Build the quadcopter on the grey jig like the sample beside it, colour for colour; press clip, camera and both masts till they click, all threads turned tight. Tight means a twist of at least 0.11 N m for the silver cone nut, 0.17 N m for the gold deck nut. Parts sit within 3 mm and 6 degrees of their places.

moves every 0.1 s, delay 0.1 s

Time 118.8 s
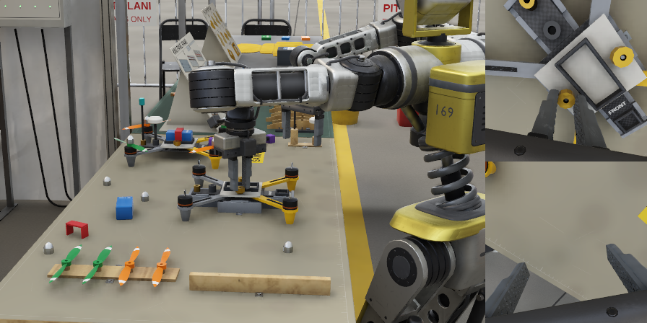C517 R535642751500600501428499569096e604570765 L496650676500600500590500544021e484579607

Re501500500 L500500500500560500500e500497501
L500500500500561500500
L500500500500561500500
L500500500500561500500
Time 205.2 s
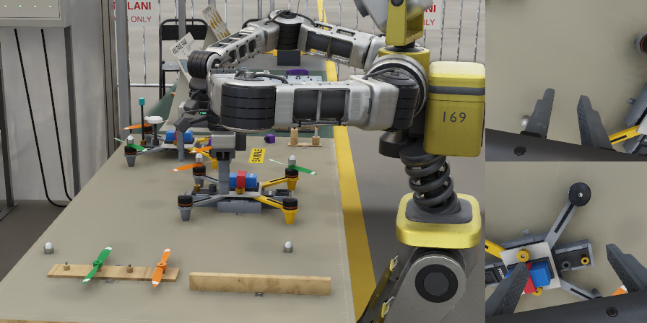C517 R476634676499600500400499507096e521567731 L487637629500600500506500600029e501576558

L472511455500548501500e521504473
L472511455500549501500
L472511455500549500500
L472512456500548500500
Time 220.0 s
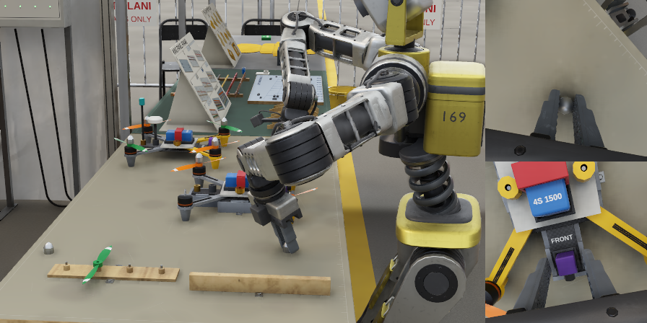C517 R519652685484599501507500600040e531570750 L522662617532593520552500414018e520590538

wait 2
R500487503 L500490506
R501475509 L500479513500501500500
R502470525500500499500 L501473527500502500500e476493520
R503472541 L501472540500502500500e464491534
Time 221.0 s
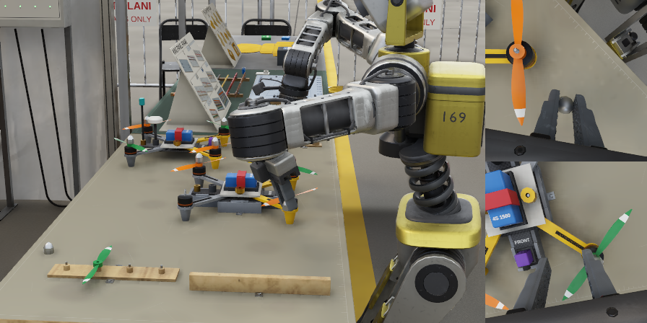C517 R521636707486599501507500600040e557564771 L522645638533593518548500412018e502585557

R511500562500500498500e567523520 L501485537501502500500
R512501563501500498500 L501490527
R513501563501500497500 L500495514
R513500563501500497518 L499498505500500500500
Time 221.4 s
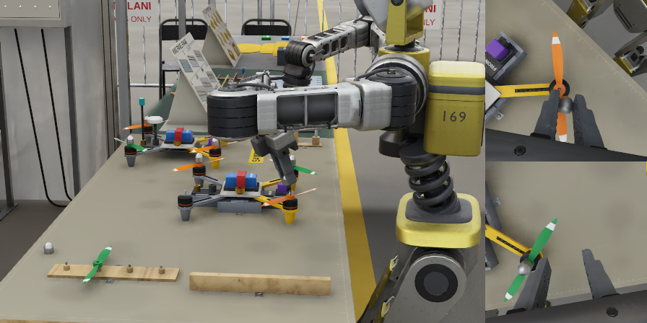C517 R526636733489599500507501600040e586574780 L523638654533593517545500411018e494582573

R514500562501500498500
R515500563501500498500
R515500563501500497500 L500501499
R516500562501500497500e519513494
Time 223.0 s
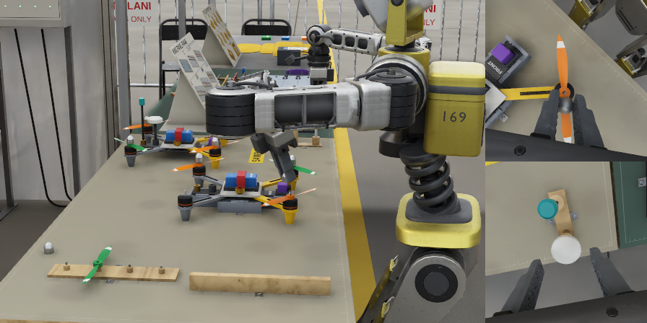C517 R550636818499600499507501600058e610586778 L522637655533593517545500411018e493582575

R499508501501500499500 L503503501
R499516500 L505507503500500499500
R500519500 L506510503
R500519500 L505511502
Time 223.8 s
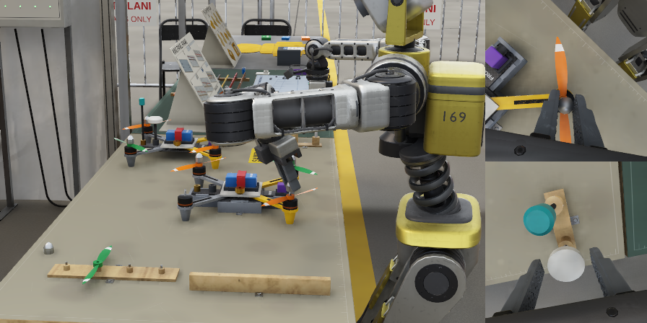C517 R550646818500600500507500600040e610586778 L525644656534592517545500411018e493586576

R500501500500500500490 L500504500
R500501500500500500490
R500501500500500500490
hold
hold
hold
L500500500
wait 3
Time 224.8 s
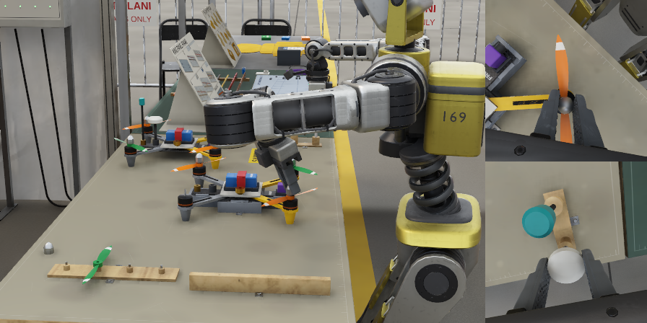C517 R550646818500600501507499600039e610586778 L525645656534592517545500411018e493587576

L500500500500500500516
hold
hold
hold
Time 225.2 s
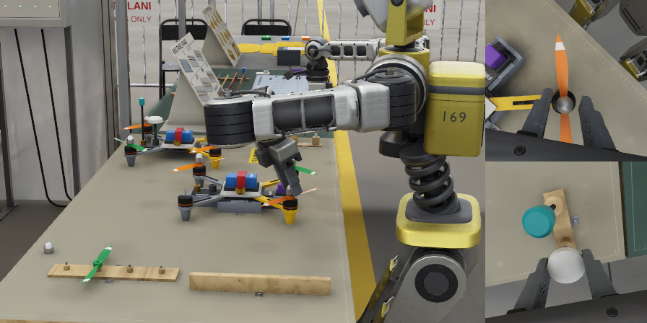C517 R550646818500600501507499600039e610586778 L525645656534592517545500411034e493587576

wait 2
R501496500 L500491501
R501490500 L498483499
R501483500 L491479493498497500500
R499479498 L480481485496494501500
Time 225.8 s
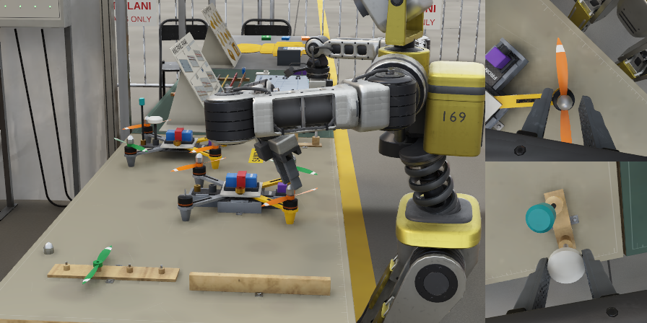C517 R550642818500600500507500600039e610586778 L523639655534593517546499411034e493584575

R495476490 L465491476495490502500
R488477478 L455502468494487503500
R479485462500501500500 L450507463493485503500
R472494450 L449507463492485503500
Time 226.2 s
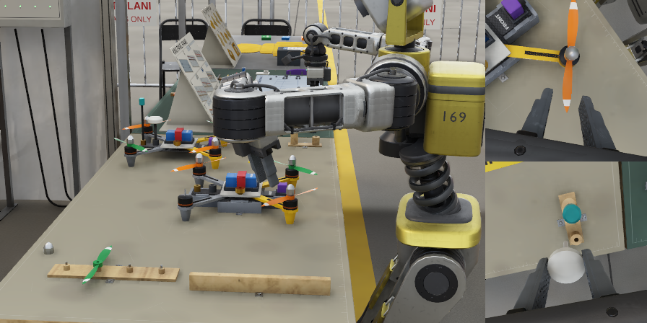C517 R545633809500600501508499600039e610586778 L506638643528595515562494421034e498582563

R469499445500501500500 L449507464493485503500e511494482
R468499444499502500500 L449508464493485504496e510496483
R468499443499502500500 L450507464494484505500e509499486
R468499443 L450508464494484504500e506501491
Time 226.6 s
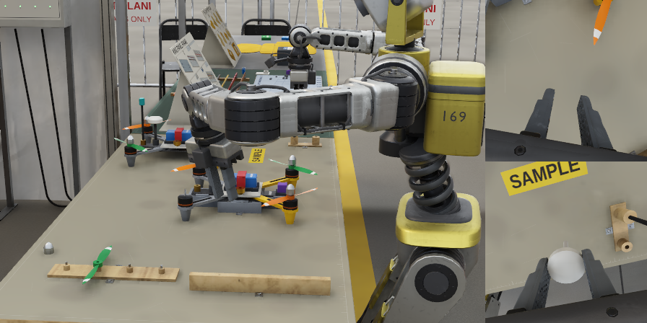C517 R532633785501600501510499600039e603582780 L484641627520597511578491438030e503580556

R469500443499501500500 L450508464494485504500e503500496
R468499443 L450507464494485505500
R468499443500502501500e459481500 L449506464495484505500
R468498443500502501500e454478496 L449507464495484505500
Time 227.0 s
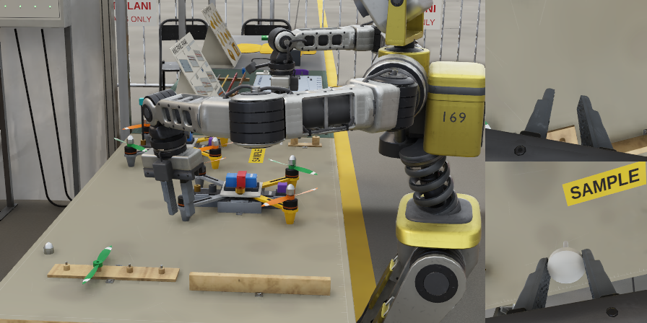C517 R518632760500600501511499599039e587576780 L462643611512599506591491459030e504581554

R469498444e451480492 L450508464495485505500
R469499444499501500500e447483487 L450507465496485505500
R468499444499502500500e446484482 L453506468497486505500
R468498444e447485477 L458506471497487505500
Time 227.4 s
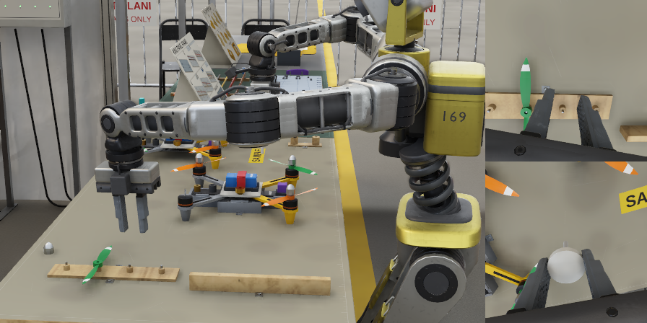C517 R505632736501600501514499599039e565567775 L442646595505600502598495481030e501582559

R469498444 L467505477498490505500
R469498444500501501500 L475503484498492504500
R469499444500502501500 L486502492
R468499444
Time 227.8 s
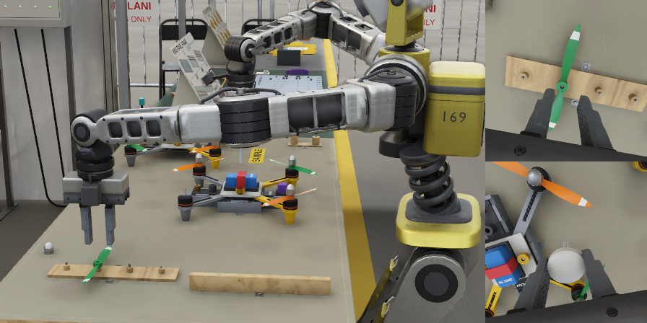C517 R494631714500600501515499599039e548564765 L431648588500600500600500493030e499583563

R471499448499501500500
R475498453
R480499463500501501500
R485499473500501501500
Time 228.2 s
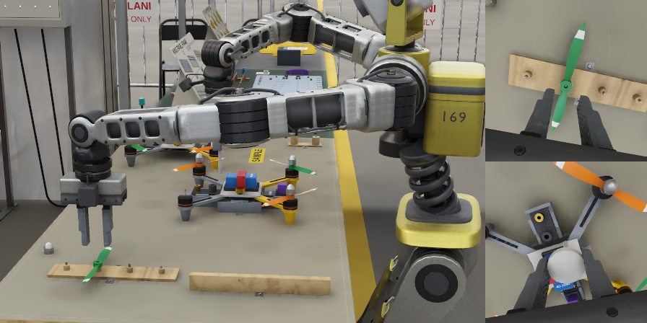C517 R481631691501600501517499599039e528564744 L431648588500600500600500493030e498583564

R491500486
hold
hold
hold
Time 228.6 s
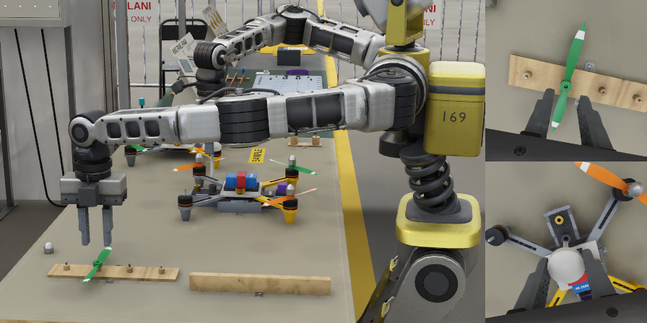C517 R479631687500600500518499598039e526565740 L431648588500600500600500493030e498583564

R500499500
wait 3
R499499500
hold
hold
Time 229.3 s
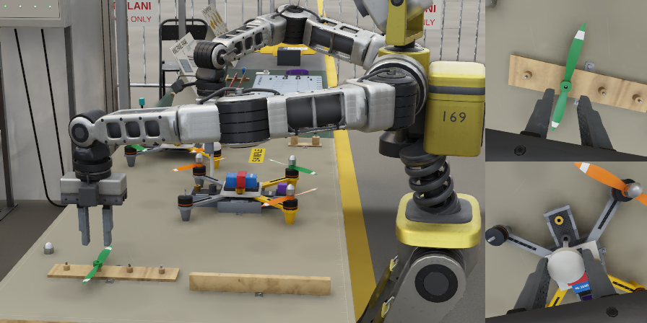C517 R479630687500600500517500598039e526564740 L431648588500600500600500493030e498583564

hold
R501506500e499499498 L500508500
R501511500501500500500 L499516500
R500513500 L499519500
R500512500 L500518500
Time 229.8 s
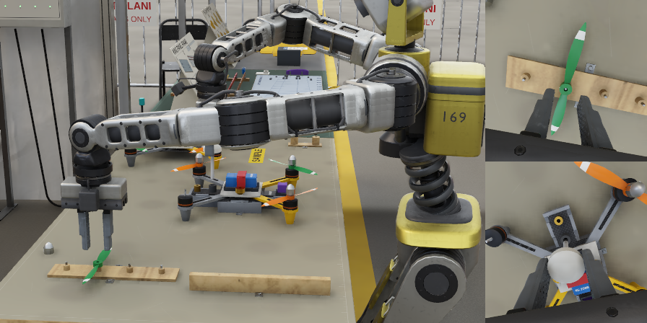C517 R479633687500600501517499598039e526564740 L431651588500600500600500493030e498585564

R500510500 L501516500
R501507500 L500512500
R500504500 L500506500
hold
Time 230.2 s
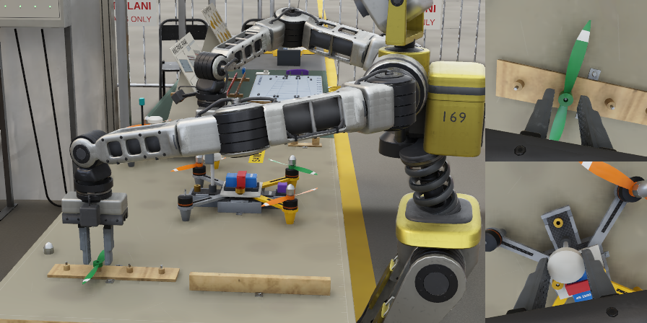C517 R479637687500600501517499598039e525566740 L431658588500600500600500493030e497588565

L500500500
L500500500500500500470
hold
L500500500
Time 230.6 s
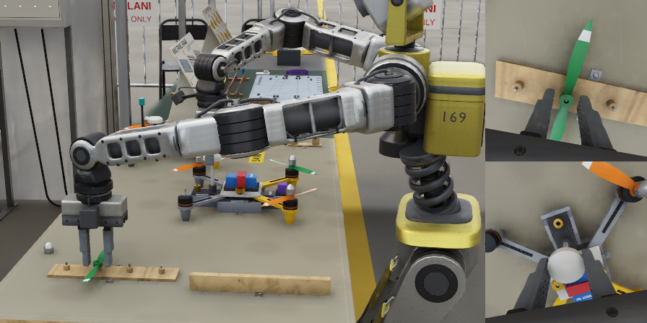C517 R479637687500600501517499598039e525567740 L431658588500600500600500493017e497588565

hold
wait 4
R501501500
hold
hold
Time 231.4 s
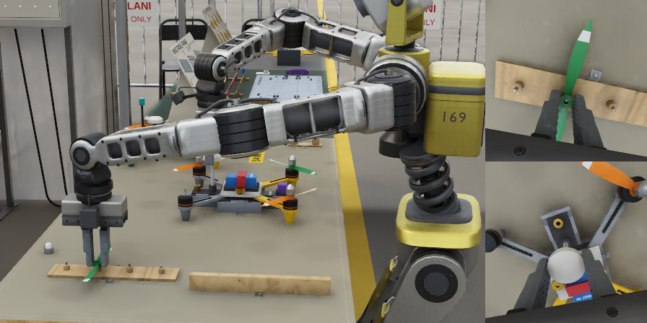C517 R479637687500600501517499598039e525567740 L431658588500600500600500493017e497588565

hold
R500505500
R500509500
R500512500
R500512500
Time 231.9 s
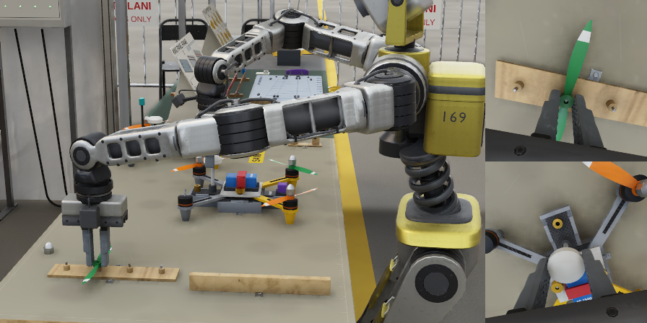C517 R479639687500600501517499598039e525568740 L431658588500600500600500493017e497588565

R500515500
R500518500
hold
hold
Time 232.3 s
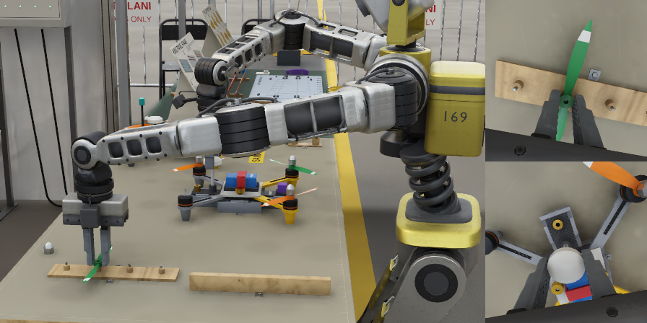C517 R479640687499600502518498598039e525568739 L431658588500600500600500493017e497588565

hold
hold
R501513500
R501509500
R501505500
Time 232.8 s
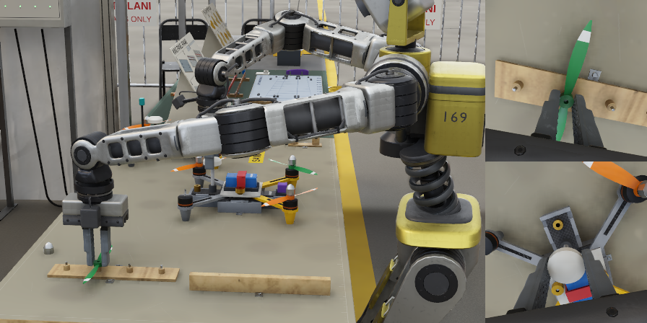C517 R479640687499600501518499598039e525568740 L431658588500600500600500493017e497588565

R501503500500500499519
R500502500
hold
hold
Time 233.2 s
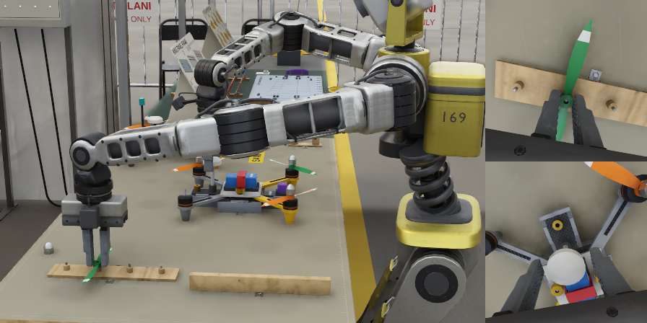C517 R479640687500600501518499598058e525568740 L431658588500600500600500493017e497588565

hold
hold
R501486501 L500492500
R502474504 L501482502500499500500
R509475522 L505475511500496500500
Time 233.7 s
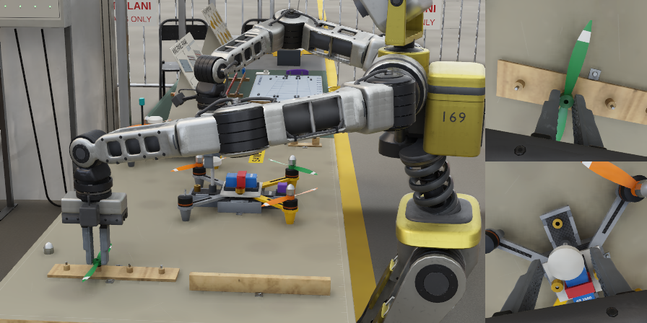C517 R479635688500600501518499598058e526566741 L431655588500600500600500493017e498586565

R518485541500501500500 L512476523500493500500
R523491555500502500500 L519481539500488500500
R525495559500502499500 L526487552500484500500
R525496560500502499500e543499540 L529492558500482500500
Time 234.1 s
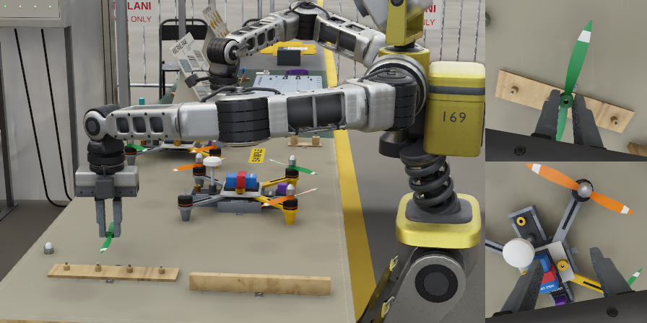C517 R487630706500600501519499598058e535563753 L437647600500600500600500506017e498583563

R526497560500502500500e547500537 L529492558500481500500
R526496560500502500500 L529492557501481499500
R526497560500502500500 L530492558501481499500e490492525
R525497560500502499500 L529493558500481500500
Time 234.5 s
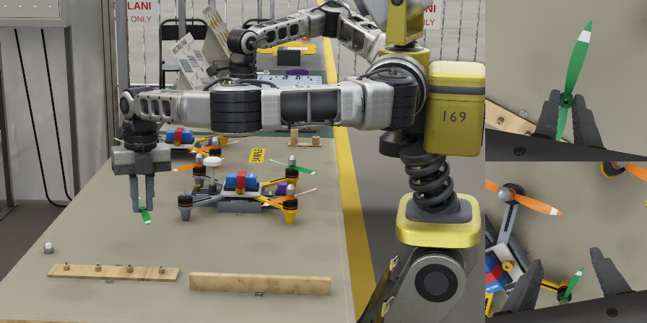C517 R499628735500600500523500597058e560565773 L451643628500600500593500536017e494579572

R525497560500502499472 L529492557500481500500
R526497560500503500500 L527493553500482500500
R526496560 L524493548500484500500
R525495560501502500500 L519494539501488500500
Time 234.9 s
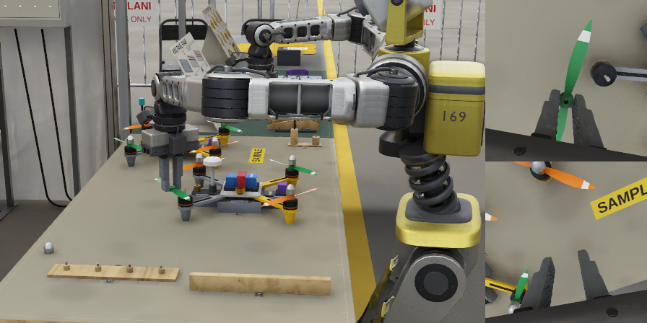C517 R510627761500600500526500597030e580572779 L462640652500600499581501559017e491577586

R525496560501502499500 L514496528501491500500
R525497560500502499500 L507499515
R525497560500502500500 L502500505500498500500
R526496560501502500500
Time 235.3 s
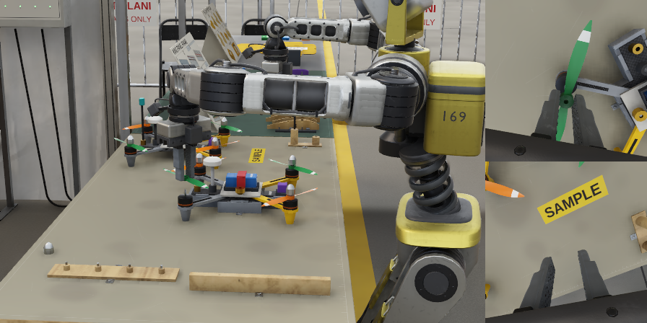C517 R521625787500600500529500596030e592577781 L466639659500600500576500565017e490577592

R525496559501502500500
R523497555500502500500
R521498550500502500500
R516498540501502500500
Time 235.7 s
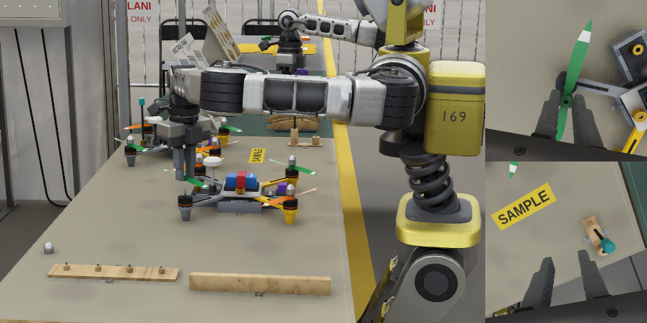C517 R530624808500600499531501595030e596578781 L466639659500600500575500566017e490577592

R511498530
R506498516
hold
R499500500
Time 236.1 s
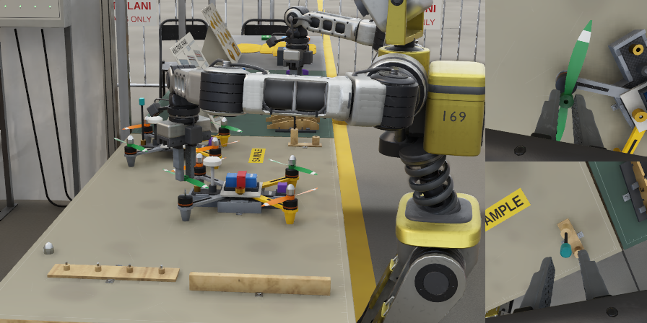C517 R534623819500600500533500595030e595578781 L466639659500600500576500566017e490577592

hold
R499502500
R499508500 L500504500
R499515500 L500509500500500499500
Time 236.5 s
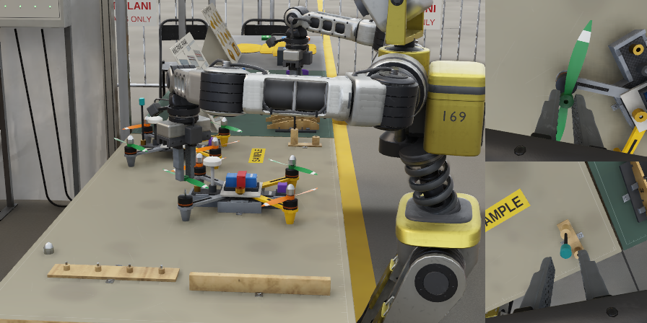C517 R534624819500600500533500595030e595578781 L466639659500600500575500566017e490577592

R500519500 L500512500
R500519500 L500511500
R500516500 L500511500
R500511500500500500470 L500510500
